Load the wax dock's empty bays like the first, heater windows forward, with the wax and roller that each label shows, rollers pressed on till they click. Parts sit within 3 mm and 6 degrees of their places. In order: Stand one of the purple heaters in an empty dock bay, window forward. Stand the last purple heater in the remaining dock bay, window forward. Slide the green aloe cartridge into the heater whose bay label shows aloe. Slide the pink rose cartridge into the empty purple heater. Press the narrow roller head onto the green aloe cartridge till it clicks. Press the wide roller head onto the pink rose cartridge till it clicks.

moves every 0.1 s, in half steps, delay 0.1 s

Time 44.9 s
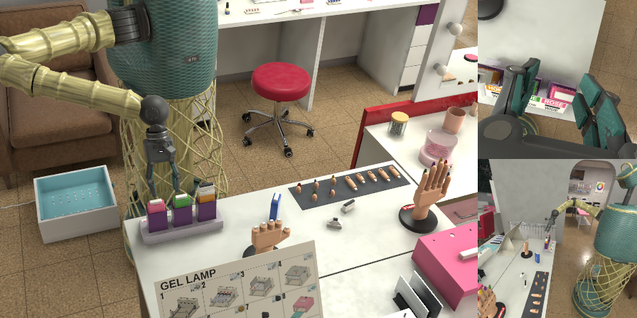C539 R460761533513593465405501468057e337684573

R617486520
R616490517500500500504
R616496517
R616498519500500500508
R617502520498500499500e620492472
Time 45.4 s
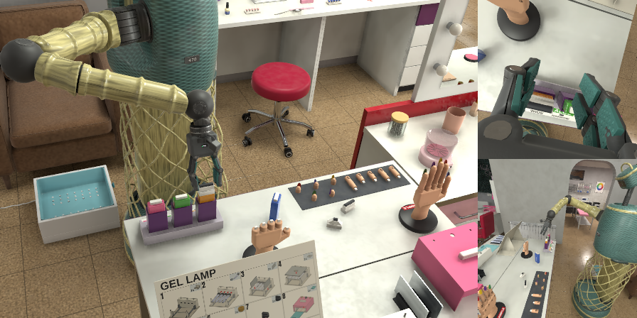C539 R494757537512593465405500468057e367676560

R616506519496500499511e616500477
R613512520495506496500
R613516520495514496503
R615520521494526498500
R613524520494536498504
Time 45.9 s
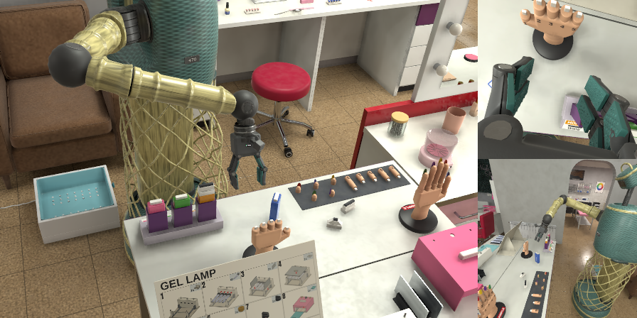C539 R525760542510592461403500476071e401675554

R612528522492542498500e650518511
R608532523492544500503e647526518
R606536522494540500500
R607540520494534500500
R607544520494522500503
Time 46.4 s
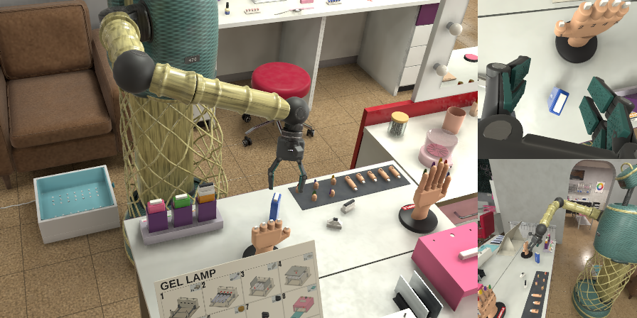C539 R555769547494590456401500513078e441680558

R605548520
R603550517496502499500
R602552517
R600554514
R596556509
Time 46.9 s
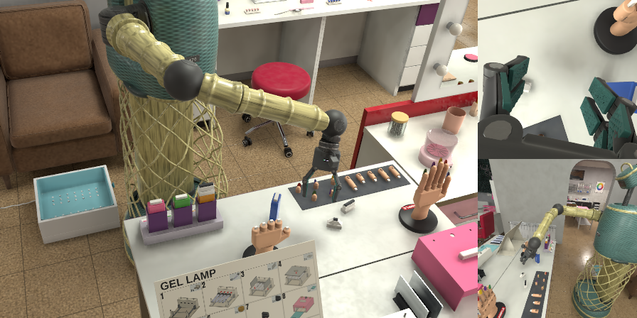C539 R584782552490589455402499521081e473692569

R572554504
R545546497
R519528493
R504510495
R499502497
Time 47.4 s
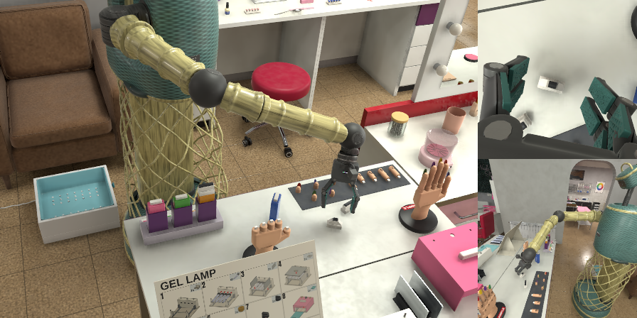C539 R598793553490588454402500521081e490704580

hold
hold
hold
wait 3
R498498499
hold
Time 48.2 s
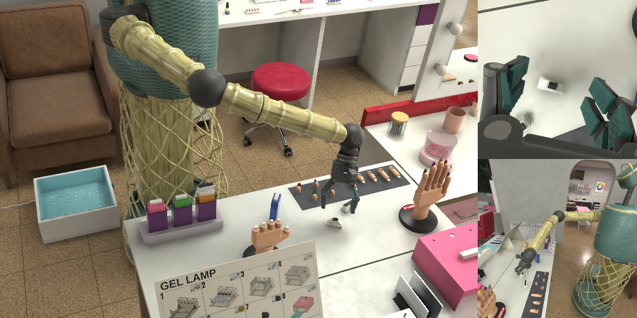C539 R598793553491588454402500520081e490704580

hold
R500500500
hold
R501512498500500500497
R499532496
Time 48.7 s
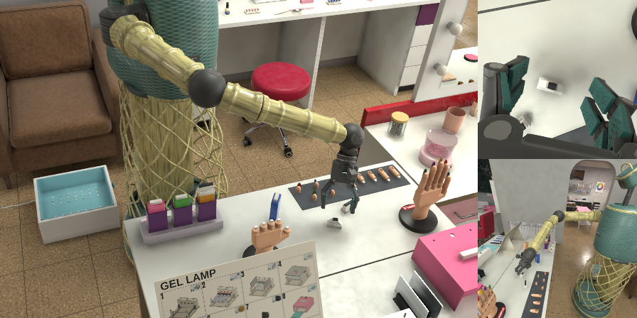C539 R598793552491588454402500520081e489704580

R500550492500500500495
R503558490
R502554492
R499542496
R499526496500500500488
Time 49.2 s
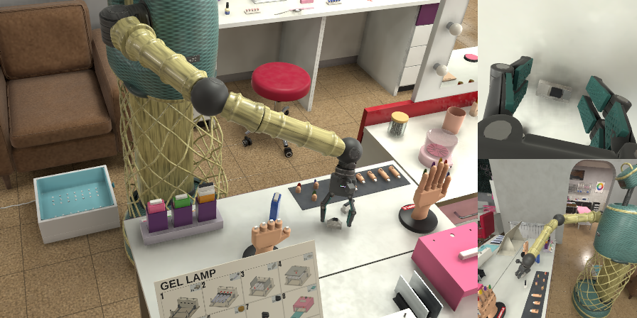C539 R598807550490588454402500521074e491712581

R499514497
R501504498498500499476
R500498500
hold
hold
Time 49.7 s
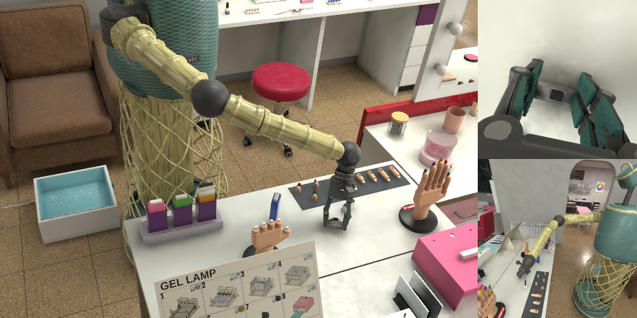C539 R598809550491588454402500521049e492714582

R492488498
R476464497
R456440495
R432424496
R416416495
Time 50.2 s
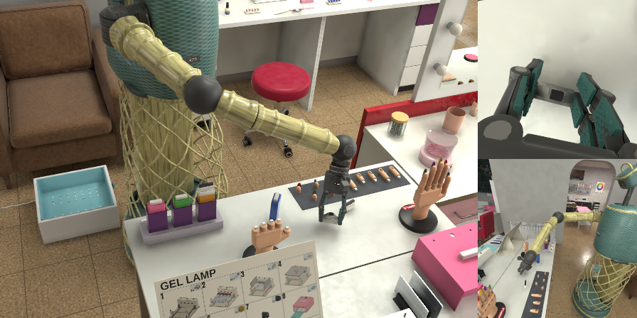C539 R591801549491588453402501520049e486708577

R409416495e408432444
R407420496
R404424498
R402426499
R399428500
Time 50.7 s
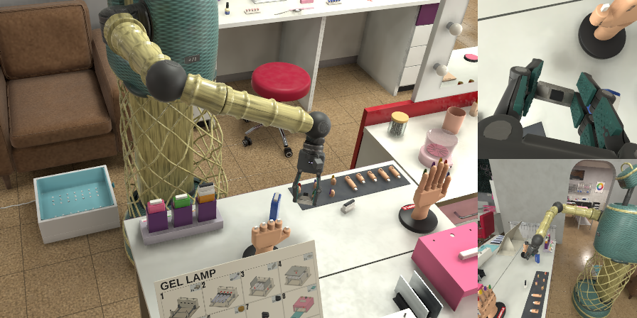C539 R567779548492588453402501520049e462689563

R398430500503498503500
R396434499503492503500
R396438499501478503500
R393440500499464502500e359460482
R391444500502454501500
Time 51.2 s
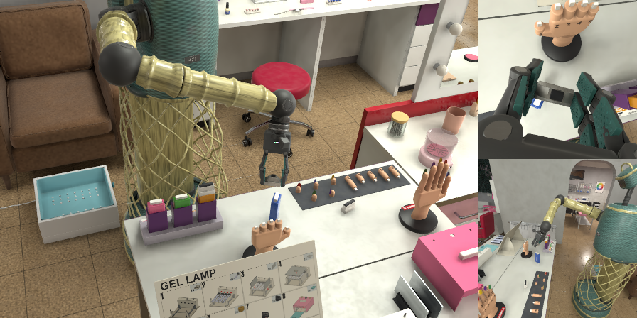C539 R539761549497588453400501508049e433674557

R389448499502450501500
R387454499502454501500
R385462500501464503500
R383472499501478503500
R382482497e363510524
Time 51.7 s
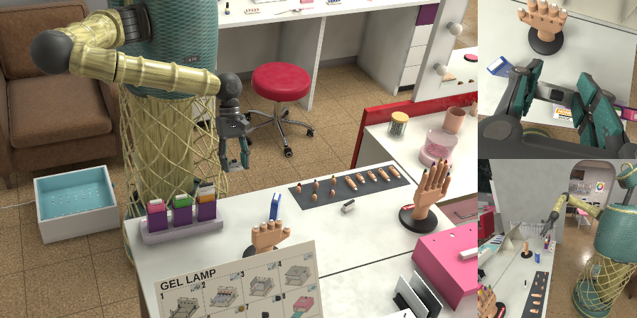C539 R509749549515588455405500470049e390667557

R381500492e370524527
R383520491e375532531
R395544488
R412572485
R438582485
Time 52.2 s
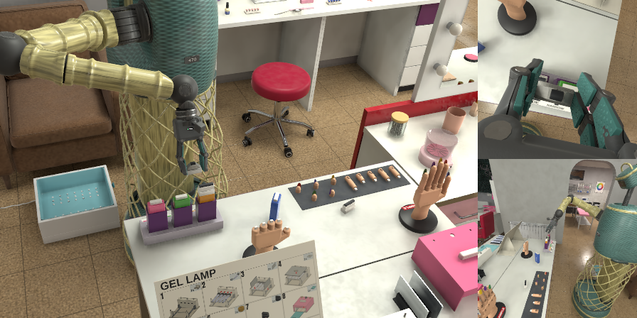C539 R479754547515588456405500468049e355674565

R466574487
R487550494
R497524497
hold
hold
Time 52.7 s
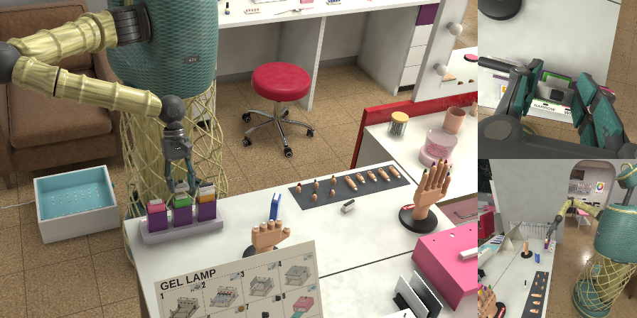C539 R472768544515588456405500468049e348682567

hold
hold
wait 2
R503500503
hold
hold
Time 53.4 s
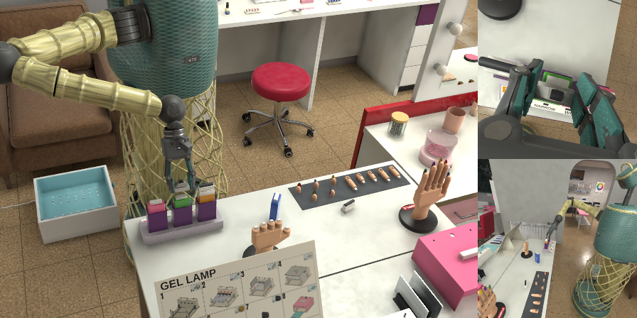C539 R472768544515588456405500468049e348682567

hold
R503500490
R504502480500498500500
R505504478
R503506484
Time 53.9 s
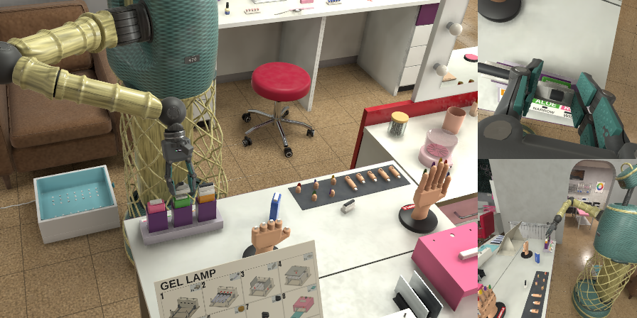C539 R472769542515589456405500467049e349682566

R501506490
R501506496
R502508501
R502512501
R502516501e501516496
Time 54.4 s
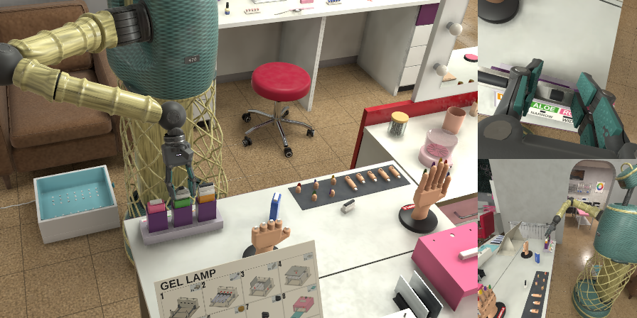C539 R473771540515588456405500467049e350683566

R499522502e501518496
R499528502e503514497
R500532500
R503528499
hold
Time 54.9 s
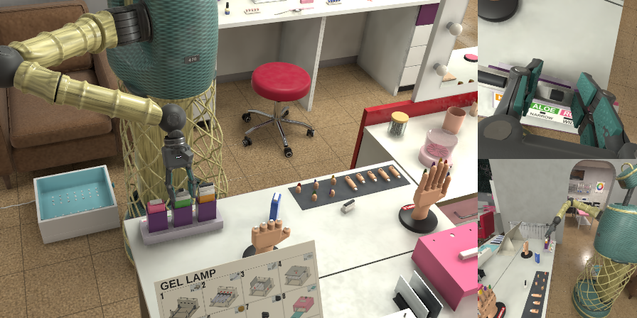C539 R473773540515588455405500467049e350685565

hold
R501512498
R501502498504500499510
R500498500502500501508
R502496501500500500500
R501494503
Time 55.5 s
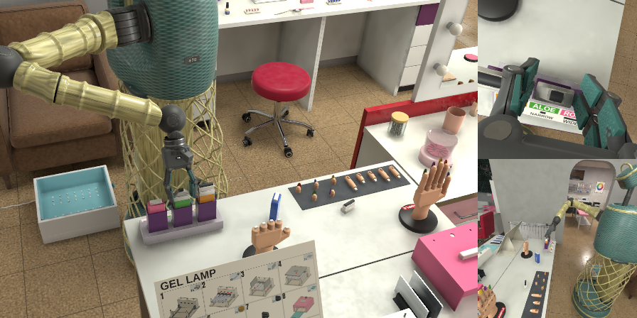C539 R473773539515589456405500467058e350685566

R501490503
R502470501
R500448500
R499432502
R507430504
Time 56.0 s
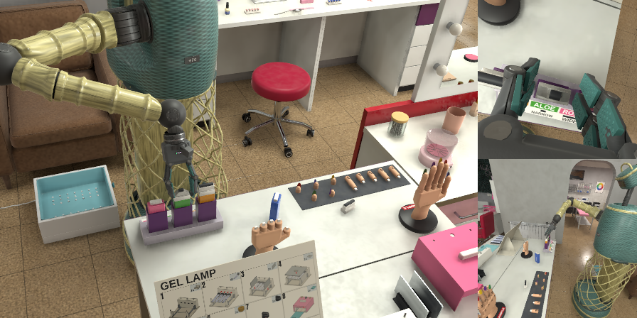C539 R473767540516588456406500467057e348682567

R541448511
R578472518502500501500e580474470
R606492522503500503500e611476459
R617504528503500503500e628478460
R620510531504500501500e632484466
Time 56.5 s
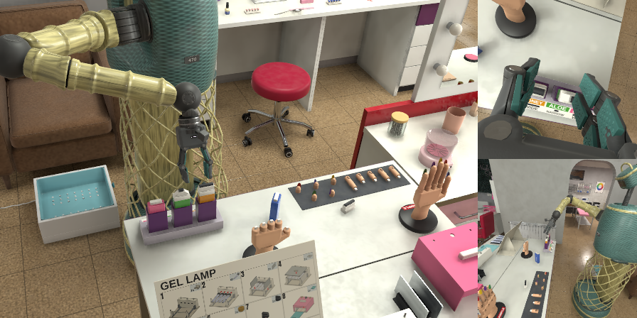C539 R487755543515589457405500467057e362674562

R618510532504500501505e630490473
R618512530
R619516528504500499506
R619516528504500499500
R616516530504498501504
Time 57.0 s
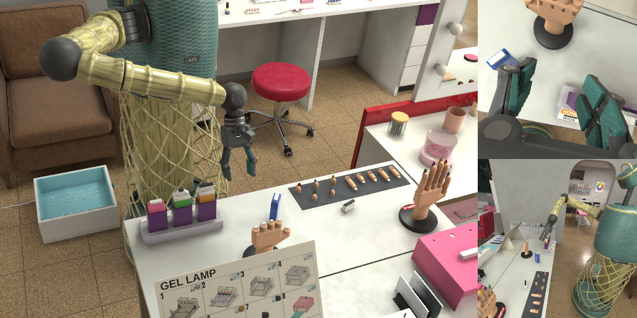C539 R519759550513591461405500468065e398671555

R616520530502492501500e617520501
R616526530503488499504
R611540528503484499500
R607550527502482501503
R607552527501480498500
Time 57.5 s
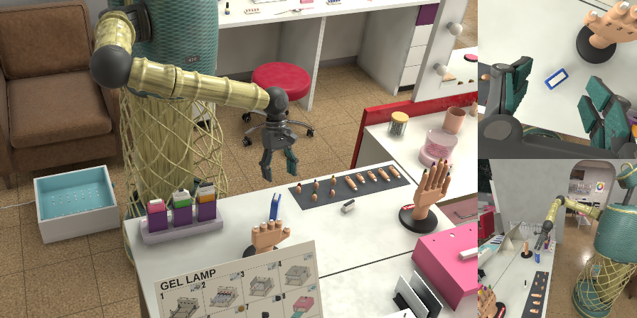C539 R551766558515592465408500461073e430676556

R609550527501478498503
R609546525501478498500
R611544526499480497500e592546528
R611542526499484497500e592552533
R611542526499486497500
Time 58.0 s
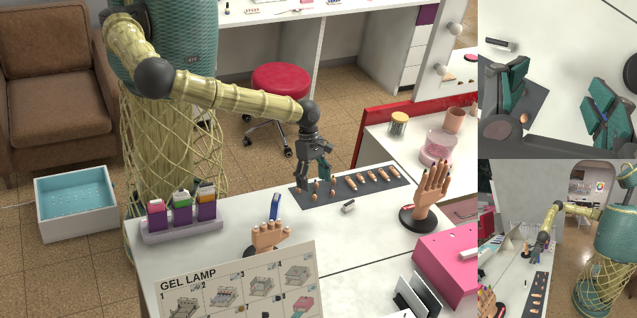C539 R580779565521593469417500444080e457687562

R612544524
R606546522499496497503
R585542516
R558536508
R529522501
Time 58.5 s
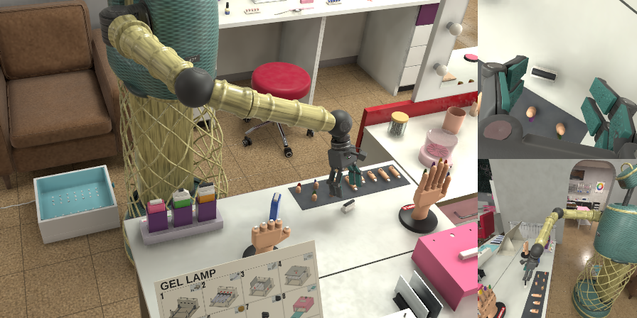C539 R609791571523593471421500439083e482701574

R509508497
hold
R498500499500500500500
hold
hold
hold
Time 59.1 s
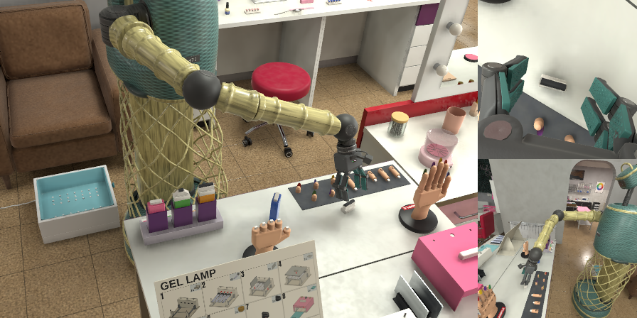C539 R613794572523593470421500439083e486704577

hold
R499500497
hold
R498500499
hold
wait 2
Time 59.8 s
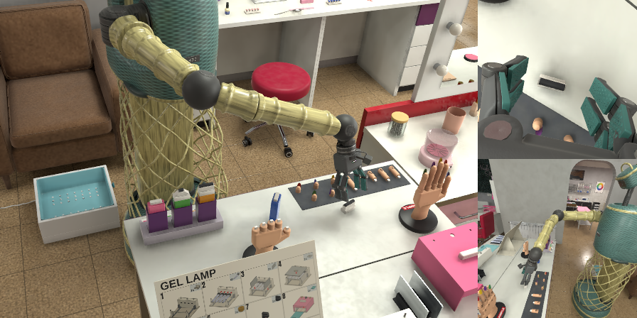C539 R612794571523593470421500439083e485704576

R503522499500500500495
R505544497500502500491
R507560498
R509560497
R507550498
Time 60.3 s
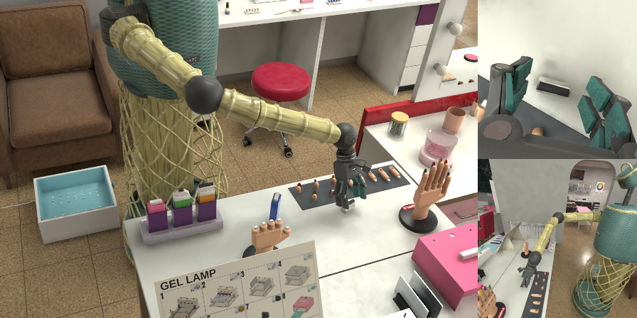C539 R614804570523593470420500440074e487709578

R505534497500502500488
R501518498
R500508500498500499476
hold
hold
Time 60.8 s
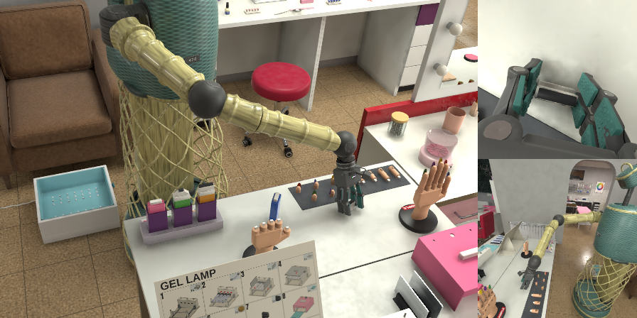C539 R615810570523593470420500440049e489714580

R499506497
R497502497
R481486492
R461466484
R437444474
R417436470502500501500
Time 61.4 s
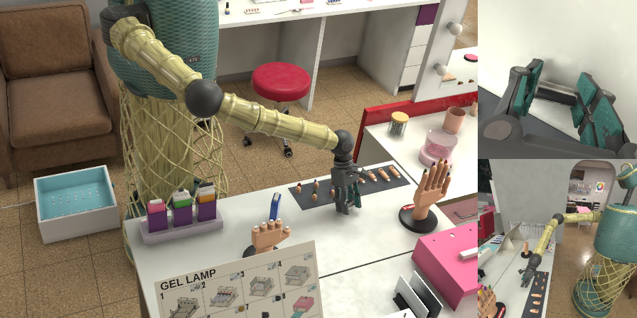C539 R612808569523592469420500440049e485710577

R407434469
R405436469
R403436468
R403438470e400450459
R402438472e402458464
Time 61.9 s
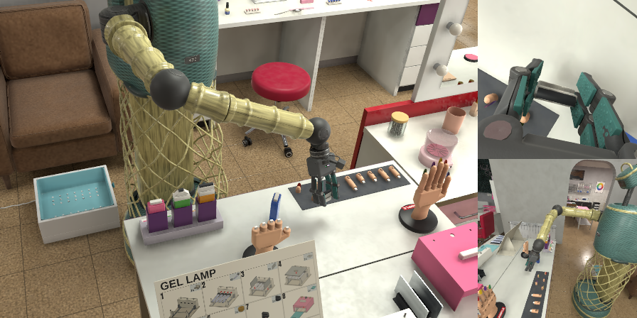C539 R587790561523592469420500440049e461695563

R399440473
R399442473501504503500
R399444475501508503500
R399444475501514503500
R396446476501522503500
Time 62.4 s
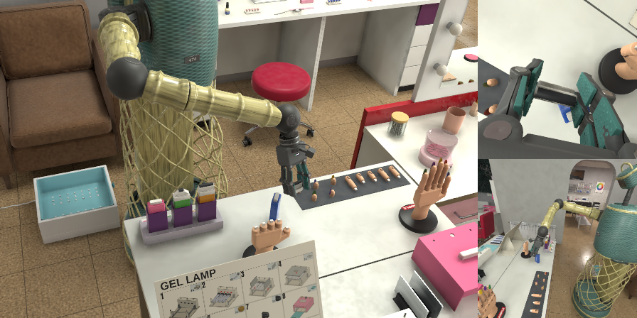C539 R560774554522592469418500442049e434683555

R394448476499526502500
R394448478499526502500e404470498
R393450480501526503500
R391454479502522501500
R391456479500516500500
